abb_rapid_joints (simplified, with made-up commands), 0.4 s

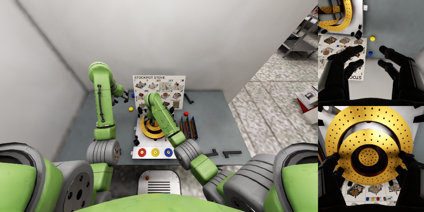R joints -31 -3 52 53 134 129 74, 469 33 123, 0 0 -100, 0 100 0, 124, tips 18 -74 145, 18 66 147, -18 66 147, -18 -74 145. L joints 5 -18 83 64 63 -150 -28, 524 233 319, 27 1 -96, -7 100 -1, 34, tips 19 25 146, 18 -25 147, -18 -25 147, -18 25 146. Torso joints 826. Base. Head 0 55. Camera 106 1 842, 57 0 -82, 0 -100 0
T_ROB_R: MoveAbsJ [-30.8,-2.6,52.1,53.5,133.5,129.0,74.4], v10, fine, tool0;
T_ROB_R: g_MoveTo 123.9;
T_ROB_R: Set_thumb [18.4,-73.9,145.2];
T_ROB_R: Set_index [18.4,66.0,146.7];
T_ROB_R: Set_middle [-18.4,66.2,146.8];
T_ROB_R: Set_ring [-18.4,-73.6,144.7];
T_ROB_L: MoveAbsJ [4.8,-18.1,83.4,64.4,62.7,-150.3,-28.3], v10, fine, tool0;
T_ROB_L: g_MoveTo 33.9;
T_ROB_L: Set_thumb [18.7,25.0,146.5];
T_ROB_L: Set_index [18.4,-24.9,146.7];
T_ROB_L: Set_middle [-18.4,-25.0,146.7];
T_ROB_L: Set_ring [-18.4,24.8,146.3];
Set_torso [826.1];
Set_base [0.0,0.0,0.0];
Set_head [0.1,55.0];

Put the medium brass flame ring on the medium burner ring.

T_ROB_R: MoveAbsJ [-30.6,-2.2,50.0,53.7,134.9,126.7,75.7], v30, fine, tool0;
T_ROB_R: g_MoveTo 109.2;
T_ROB_R: Set_thumb [17.4,-45.9,150.3];
T_ROB_R: Set_index [19.4,6.0,141.7];
T_ROB_R: Set_middle [-17.4,6.1,141.8];
T_ROB_R: Set_ring [-17.4,-2.6,140.7];
T_ROB_L: g_MoveTo 34.3;
T_ROB_L: Set_thumb [18.7,24.9,146.3];
T_ROB_L: Set_index [18.4,-25.6,146.5];
T_ROB_L: Set_middle [-18.4,-25.4,146.5];
T_ROB_L: Set_ring [-18.4,24.6,146.2];
